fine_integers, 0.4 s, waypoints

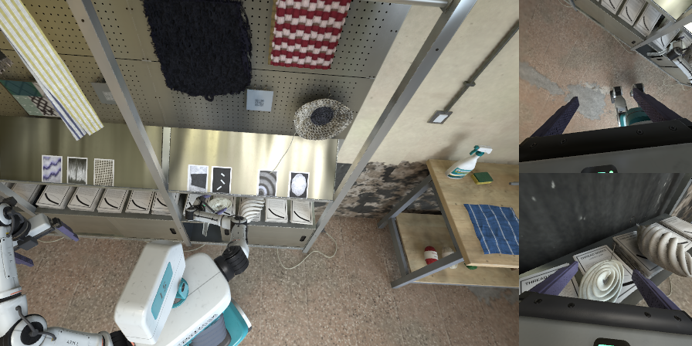R 526 -437 633, 20 -75 -62, -98 -18 -10, 128. L 406 241 1254, 0 0 -100, 0 -100 0, 128. Camera -210 -71 2170, 40 -39 -83, -62 -78 6
52646,-43671,63290,18554,-16208,9820,12800,40583,24122,125373,31414,4,17,12800

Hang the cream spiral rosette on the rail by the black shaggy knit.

52893,-42314,62565,18362,-17732,7999,12800,40582,24116,125374,31409,6,13,12800
